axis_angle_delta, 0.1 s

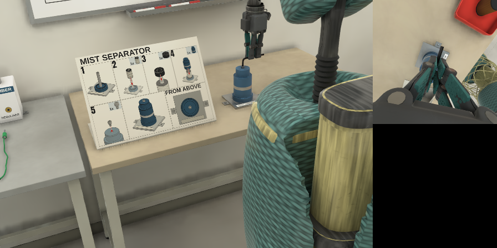R 682 -182 177, -3 4 -100, -99 -12 2, 5. Base. Camera -585 515 700, 83 -27 -49, -35 -94 -6

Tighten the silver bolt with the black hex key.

position: -0.7 0.0 0.1; rotation: 0.02 0.06 -1.00 8.1; gripper: 0.0
base: 0.0 0.0 0.0
